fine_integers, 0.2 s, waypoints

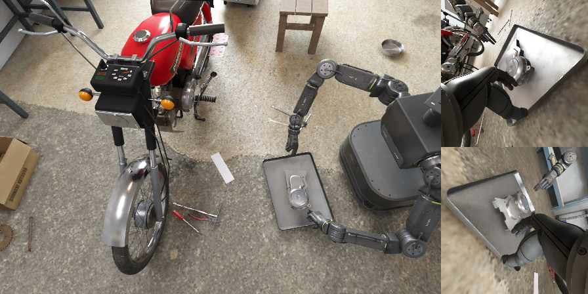R 496 -207 99, 33 -1 -94, -1 100 -1, 50, tips 13 8 104, 20 71 105, 5 70 105, -8 34 56, -18 33 50. L 494 209 98, 30 0 -95, 0 100 0, 49, tips 13 -8 104, 20 -70 105, 5 -70 105, -9 -34 56, -18 -33 50. Base. Camera 900 483 1551, -1 -48 -88, -98 16 -7
49645,-20723,9878,-177,28070,-167,4950,1280,834,10437,1954,7051,10545,518,7039,10529,-849,3361,5574,-1811,3298,5021,49380,20910,9815,-35,28399,-33,4940,1277,-837,10437,1954,-7050,10544,524,-7023,10527,-864,-3396,5579,-1827,-3310,5041,0,0,0

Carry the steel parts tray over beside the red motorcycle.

49320,-20786,9730,43,28378,-34,4953,1292,843,10435,1975,7055,10565,514,7056,10532,-861,3341,5510,-1697,3298,5019,49519,20789,9796,115,28385,-38,4945,1293,-844,10435,1975,-7055,10565,520,-7042,10530,-862,-3383,5528,-1710,-3236,5049,-7,-24,-1
